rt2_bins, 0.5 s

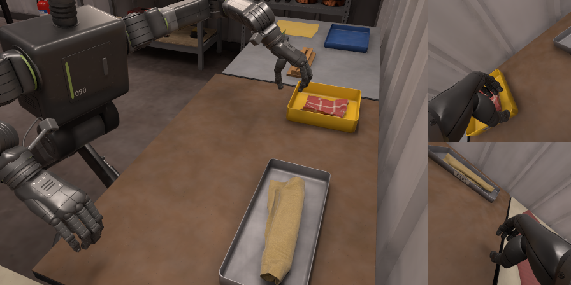R 451 -309 98, 13 5 -99, 97 22 14, 38, tips 15 20 124, 21 73 126, 4 73 125, -12 74 122, -28 75 110. L 527 399 133, 8 2 -100, -96 -26 -8, 45, tips 15 -17 124, 21 -76 125, 4 -77 125, -12 -77 121, -28 -80 109. Base. Camera 898 -500 607, -48 65 -59, 80 59 0

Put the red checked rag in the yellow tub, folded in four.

0 128 128 128 128 128 128 155 128 128 128 128 128 128 128 128 128 128 128 128 128 128 128 121 120 130 128 128 128 137 128 128 128 128 128 128 128 128 128 128 128 128 128 128 128 128 128 128
